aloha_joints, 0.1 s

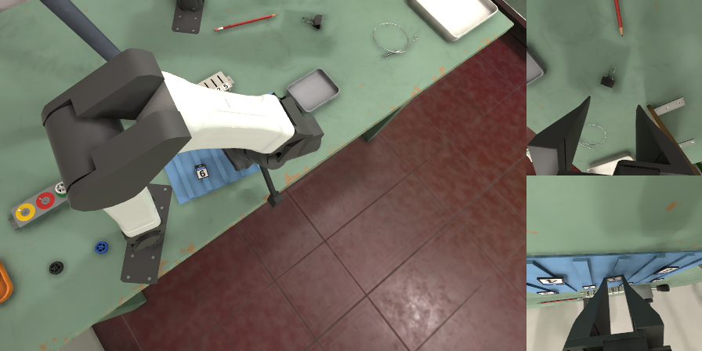R joints 31 8 125 63 50 -114, 218 -115 17, -51 45 -73, -66 -75 0, 25. L joints 1 27 73 82 90 1, 399 296 113, -4 0 -100, -1 100 0, 75. Camera 251 -367 639, 5 31 -95, 99 7 8
[0.010, 0.477, 1.273, 1.431, 1.572, 0.020, 1.00, 0.533, 0.140, 2.184, 1.098, 0.869, -1.988, 0.33]

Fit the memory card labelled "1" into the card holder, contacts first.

[0.010, 0.477, 1.273, 1.431, 1.572, 0.020, 1.00, 0.533, 0.140, 2.184, 1.098, 0.869, -1.988, 0.31]
